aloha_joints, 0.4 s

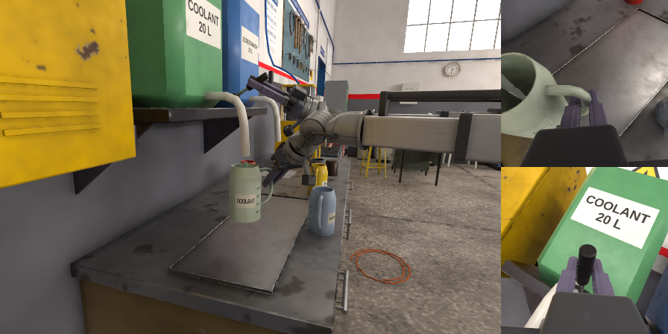R joints 6 81 120 133 -40 -151, 841 -135 452, 81 40 43, 22 -89 40, 18. L joints -20 124 128 21 -46 -29, 800 -162 188, 56 -47 -68, -64 -77 0, 9. Torso joints 744. Camera 591 596 394, 32 -92 -20, -94 -33 1
[-0.342, 0.124, 0.128, 0.362, -0.809, -0.499, 0.11, 0.098, 0.081, 0.120, 2.313, -0.698, -2.643, 0.22, 0.744]

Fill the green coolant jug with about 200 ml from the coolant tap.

[-0.342, 0.124, 0.128, 0.360, -0.807, -0.500, 0.00, 0.095, 0.081, 0.120, 2.314, -0.694, -2.649, 0.15, 0.744]
